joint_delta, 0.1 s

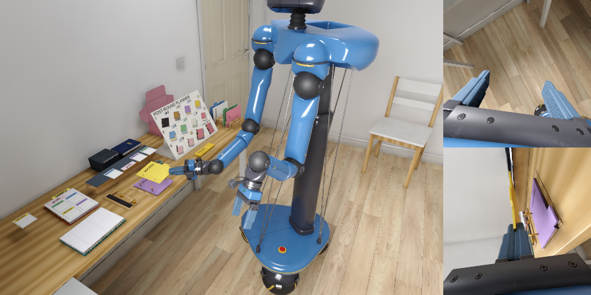R joints -36 14 67 -91 -52 3, 644 -25 74, 96 -28 -9, -11 -6 -99, 3. L joints 34 4 125 0 -102 149, 445 457 141, 39 25 -89, 10 -97 -23, 94. Torso joints 642. Base. Camera 707 1212 919, -22 -83 -51, -96 28 -4

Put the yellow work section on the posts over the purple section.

R500499502499500500497 L501499502500500500500 B514506500
